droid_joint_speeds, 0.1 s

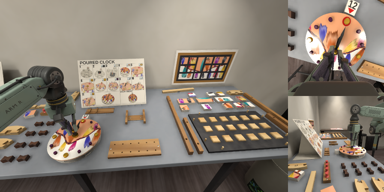R joints -92 107 79 101 -109 -98 -34, 603 305 956, 0 0 -100, 39 -92 0, 9. Torso joints 613. Base. Camera 245 -2 1362, 83 -2 -55, -2 -100 0

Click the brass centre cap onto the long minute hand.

[0.02, -0.05, -0.04, -0.02, 0.03, -0.05, -0.01, 1.00, -0.001, 0.000, 0.000, 0.00]
